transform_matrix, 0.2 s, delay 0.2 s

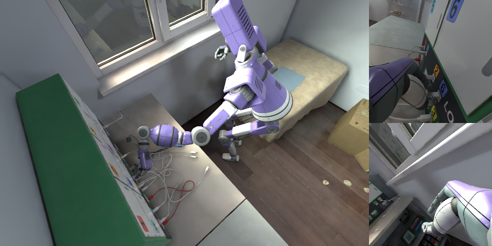R 277 -282 127, 22 91 -36, 97 -24 0, 13, tips 15 27 124, 15 66 125, 6 44 74, -10 41 66. L 511 703 123, 41 64 -65, 85 -52 3, 3, tips 12 -35 125, 16 -59 127, 7 -45 63, -10 -43 56. Base. Camera 134 865 1006, 22 -50 -84, -95 -29 -7
right matrix: 0.087 0.970 0.225 0.277 0.345 -0.241 0.907 -0.282 0.934 -0.002 -0.356 0.127; gripper: 0.013; thumb: 0.015 0.027 0.124; index: 0.015 0.066 0.125; middle: 0.006 0.044 0.074; ring: -0.010 0.041 0.066
left matrix: 0.323 0.853 0.411 0.511 0.564 -0.522 0.640 0.703 0.760 0.026 -0.649 0.123; gripper: 0.003; thumb: 0.012 -0.035 0.125; index: 0.016 -0.059 0.127; middle: 0.007 -0.045 0.063; ring: -0.010 -0.043 0.056
base: 0.000 0.000 0.000

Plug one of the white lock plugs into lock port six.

right matrix: 0.088 0.970 0.225 0.278 0.346 -0.241 0.907 -0.282 0.934 -0.002 -0.356 0.127; gripper: 0.012; index: 0.015 0.067 0.125; middle: 0.006 0.043 0.074
left matrix: 0.323 0.852 0.412 0.512 0.565 -0.523 0.639 0.704 0.759 0.026 -0.650 0.123; gripper: 0.016; thumb: 0.014 -0.026 0.124; index: 0.015 -0.067 0.126; middle: 0.007 -0.046 0.067; ring: -0.010 -0.041 0.062
